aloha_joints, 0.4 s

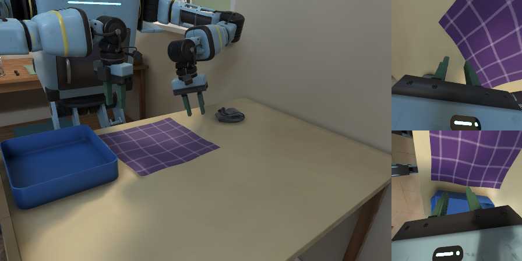R joints 98 22 -88 117 80 -92 -18, 359 -40 949, 0 1 -100, 92 39 0, 40. L joints 98 45 -98 121 62 -89 32, 423 219 893, 19 19 -96, -71 -65 -27, 37. Torso joints 467. Base. Camera 1143 -339 1246, -71 56 -42, 59 80 5
[1.705, 0.793, -1.718, 2.112, 1.081, -1.551, 0.550, 0.34, 1.711, 0.384, -1.538, 2.046, 1.403, -1.611, -0.314, 0.37, 0.467, 0.000, 0.000, 0.000]

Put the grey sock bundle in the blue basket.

[1.742, 1.080, -1.751, 2.179, 1.164, -1.409, -0.127, 0.78, 1.711, 0.385, -1.538, 2.046, 1.403, -1.611, -0.314, 0.37, 0.467, 0.000, 0.000, 0.000]
